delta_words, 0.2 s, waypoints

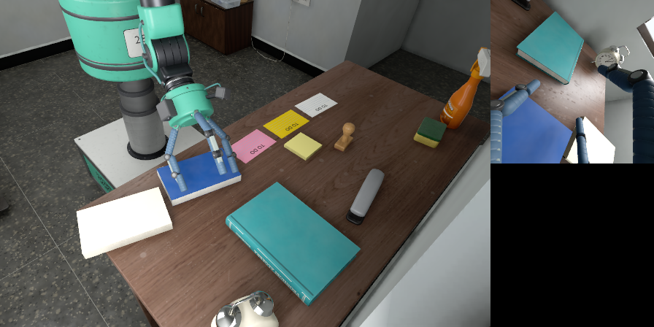R -39 515 457, 39 59 -71, 29 -81 -52, 128. Camera 606, 3 71 70, 100 -5 0

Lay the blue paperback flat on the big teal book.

R left 1 down 20 away 1 close 25
